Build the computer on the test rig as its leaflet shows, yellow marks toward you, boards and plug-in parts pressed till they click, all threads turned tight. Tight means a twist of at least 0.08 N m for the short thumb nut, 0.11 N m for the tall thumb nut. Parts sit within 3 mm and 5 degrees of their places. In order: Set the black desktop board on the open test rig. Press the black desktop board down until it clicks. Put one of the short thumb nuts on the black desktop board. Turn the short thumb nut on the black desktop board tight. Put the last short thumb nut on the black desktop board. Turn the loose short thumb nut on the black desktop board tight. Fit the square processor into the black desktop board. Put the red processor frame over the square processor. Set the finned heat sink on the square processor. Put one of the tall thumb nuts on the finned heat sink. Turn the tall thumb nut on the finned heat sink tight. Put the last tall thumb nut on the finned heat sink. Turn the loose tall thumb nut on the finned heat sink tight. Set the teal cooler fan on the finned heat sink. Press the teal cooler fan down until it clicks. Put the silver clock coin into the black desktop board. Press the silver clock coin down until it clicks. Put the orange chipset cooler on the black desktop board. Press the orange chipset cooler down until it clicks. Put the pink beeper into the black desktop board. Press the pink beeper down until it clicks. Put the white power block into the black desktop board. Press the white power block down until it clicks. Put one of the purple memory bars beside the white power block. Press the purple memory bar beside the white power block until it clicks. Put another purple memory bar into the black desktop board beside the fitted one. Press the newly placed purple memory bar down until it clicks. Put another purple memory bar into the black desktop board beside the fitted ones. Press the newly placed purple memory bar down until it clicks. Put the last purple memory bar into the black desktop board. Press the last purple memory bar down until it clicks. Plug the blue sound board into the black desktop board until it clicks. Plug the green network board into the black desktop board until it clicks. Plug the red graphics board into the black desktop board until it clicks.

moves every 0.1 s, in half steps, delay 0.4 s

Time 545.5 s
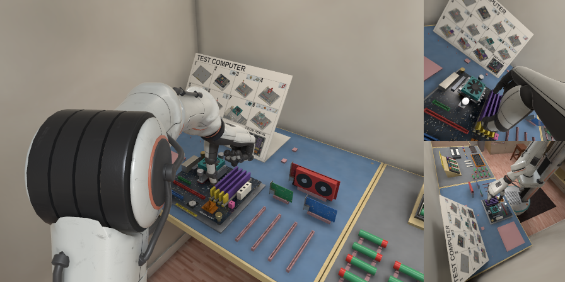C534 R503651427499600500562501579054t521514677i522617678m509561605r486557593l470555584e476548303

R502532492
R500538490i500504500
R501542488t500497500i500504500
R502542490t500496500
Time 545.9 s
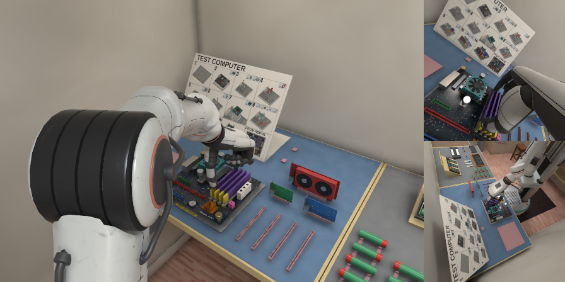C534 R503654427500600501561500579059t521511676i522621678m509562606r486557594l470555585e476549303

Rt500495500
hold
Rt500495501
R500540490t500494501i500504501
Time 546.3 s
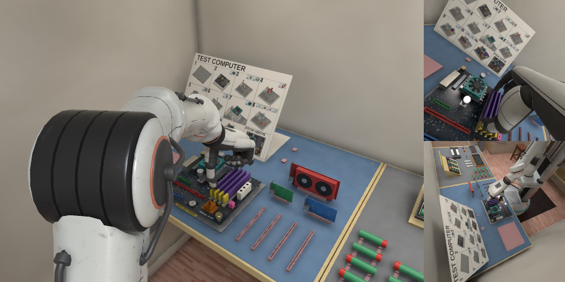C534 R503654427499600501561500579059t521511676i521623678m509562606r486557594l470555585e476549304

R500530492t501487500i501510500
R500518492t501479499i502518499
R499502494t501474498i502522498
R500484500t500484498i501517498
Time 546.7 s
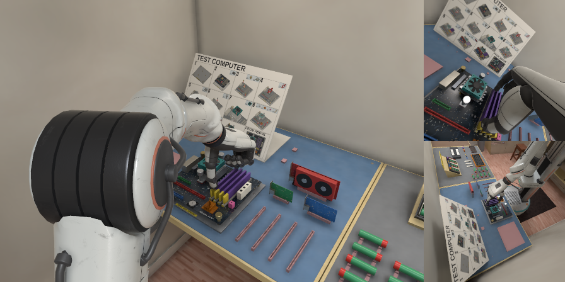C534 R503654427499600501561500579059t521511677i521623678m509562606r486557594l470555585e476549304

R502472502t500498500i500508499
R500474500t500507501i499495501
Rt500508501i499492501
Ri499493501
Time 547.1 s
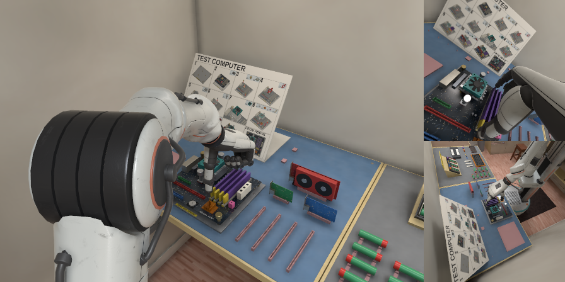C534 R503653427499600500562501579094t522487675i523644677m509562606r486557594l470555585e476549303

R500498498
hold
hold
Rt500499500i502502500m500500505
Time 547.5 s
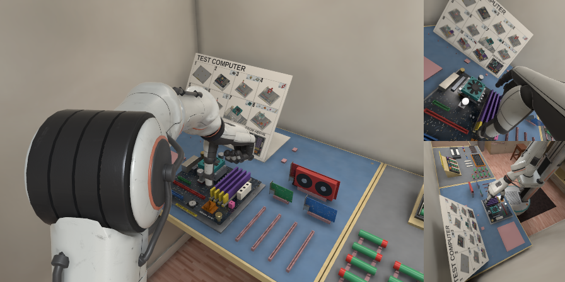C534 R503650427499600500562501579083t522495676i521638678m509562606r486557594l470555585e475548302

Rt500496500i506506500m498503528
Rt500492499i509508500m498533558
Rt500491499i509507500m500577562
Rt500493499i506505499m502572538
Rm502550510
Rm501521500
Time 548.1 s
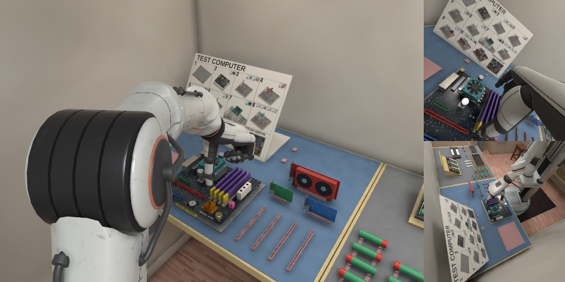C534 R503650427499600500562501579088t521492676i525642678m507562626r486557594l470555585e476548302

hold
hold
hold
hold
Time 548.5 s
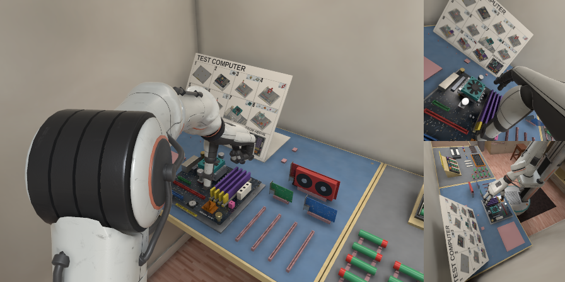C534 R503650427499600500562501579136t521484675i533648677m509643678r486557594l470555585e476548302

R501482496t500508502i500494501m500498500
R503464495t500513502i500488501m500492500
R524458485t500516501i501485501m500488500
R551468472502500498500t500511500i501488500m500488500
R574482461t500509500i500488500m500488500
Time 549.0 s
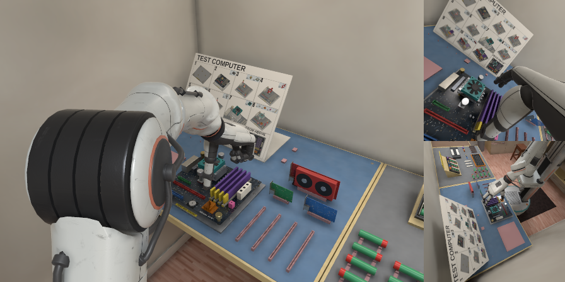C534 R503650427499600499562501579136t521484675i533648677m509649678r486557594l470555585e475548302

R586496455502500498500t500511500i500488500m500488500
R590504454502500498500t500512500i500488500m500488500
R588506454503500497500t500510500i500488500m500488500
R588506452503500497500t500509500i500488500m500488500
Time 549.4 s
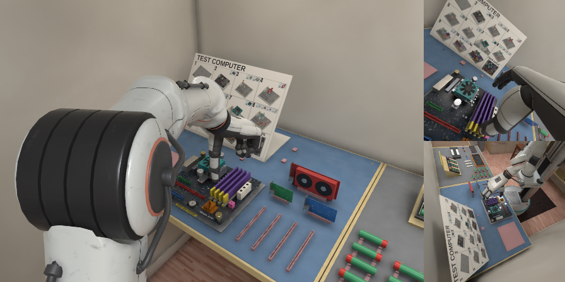C534 R510643424500600501562499579110t522502677i534630678m509636678r486557594l470555585e478545296

R588506452503502497500t500509500i500488500m500488500
R590504452505502497500t500509500i500488500m500488500
R588506452503500497500t500509500i500488500m500488500
R588506454503500497500t500510500i500488500m500488500
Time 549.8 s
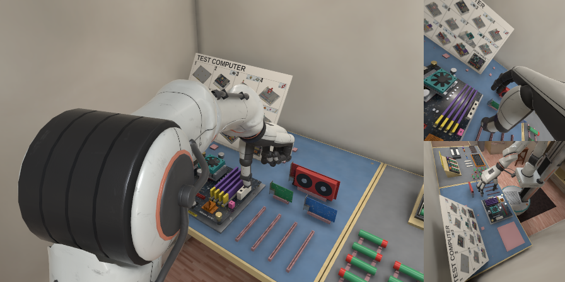C534 R530644414501600502561497579080t522515677i534614678m509620678r486557594l470555585e483543291

R588506454503500497500t500510500i500488500m500488500
R579504456t500511500i500488500m500487500
R565504463t500511500i500494500m500487500
R549502474501502496500t500512500i500495500m500494500
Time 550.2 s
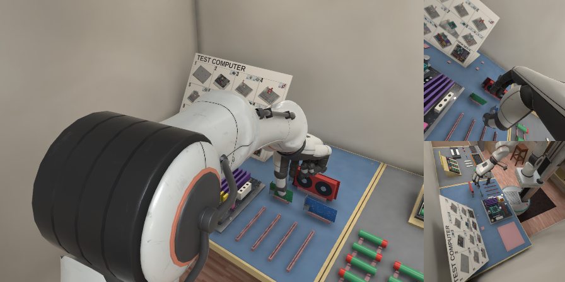C534 R550646405503600505561494579053t522526677i534598678m509604678r486557594l470555585e488543288

R531500482t500507500i500499500
R514498491t500507498i499495499m500496498r500500499l500500499
R503498495500500500500t499502500i500499500m500497500r499500500l501500500
R498498498t500506498i500497499m500497499r500500499
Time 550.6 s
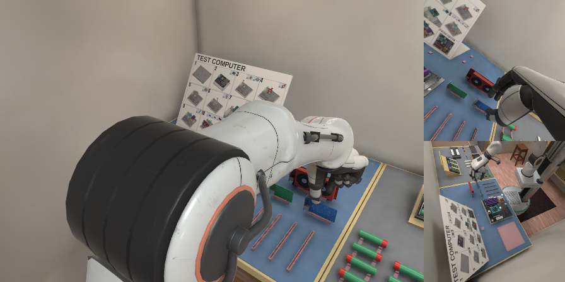C534 R566647397504600506561493579025t522540677i534586678m509587678r486557594l470555585e492544287

Rt501515496i499494498m500494498r500501496l501501497
Rt500501500i500500499m500499500r501500500l500501500
Ri500504501m500502501r500500502l500500501
hold
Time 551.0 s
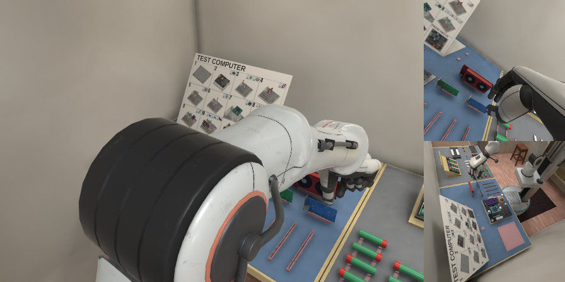C534 R569647396504600507561492578014t521548676i534583678m509584678r485557593l470555584e493544287

Rt500497501
hold
hold
hold
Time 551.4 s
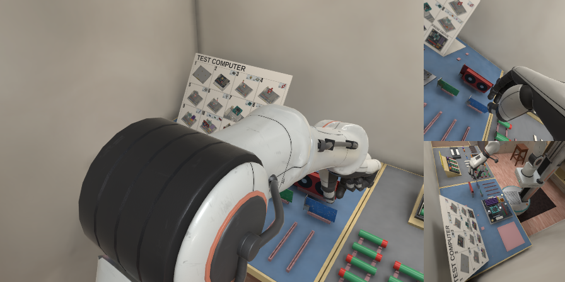C534 R569647396504600507562492578011t521551676i533583677m509583677r486557594l470556584e493544287

R489506506
R479514514502498498500
R479526514
R486532509
R493532505
R496526499
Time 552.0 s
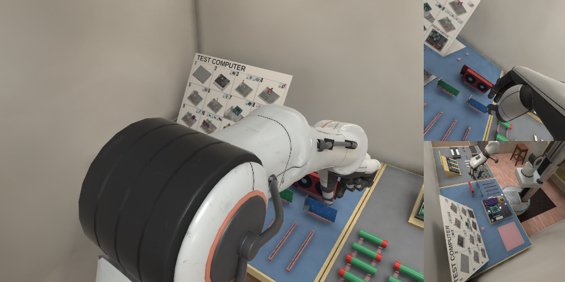C534 R568649397504600507561492579014t521549676i533584678m509584678r486557594l470556585e493544288

R499524496
R501520496
R500510498
hold
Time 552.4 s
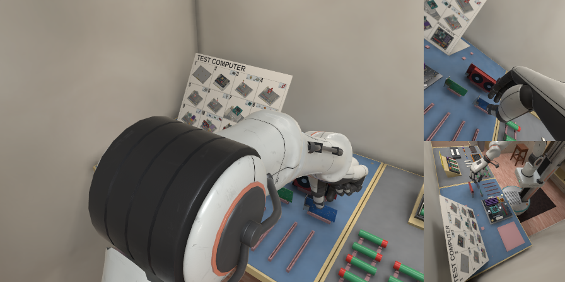C534 R565655399505600507561491579014t521549676i533584678m509584678r486557594l470556585e494546291

hold
hold
Rt500503500i500498500m500498500
Rt500505500i500495500m500495500
